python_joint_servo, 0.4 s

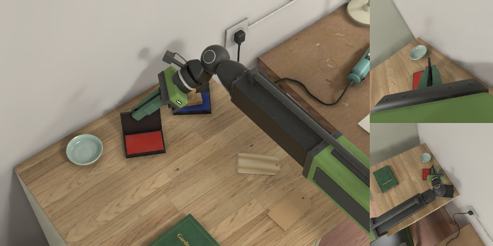R joints 82 231 51 -70 -66, 346 -805 68, 77 -24 -59, -38 -92 -13, 8. Torso joints 629. Camera 725 64 1359, -30 -49 -82, -85 52 -1
arm.servo_j([1.439, 0.231, 0.893, -1.225, -1.146])
arm.gripper.move(0.008)
torso.move(0.629)

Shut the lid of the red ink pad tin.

arm.servo_j([1.389, 0.161, 0.865, -1.021, -1.324])
arm.gripper.move(0.005)
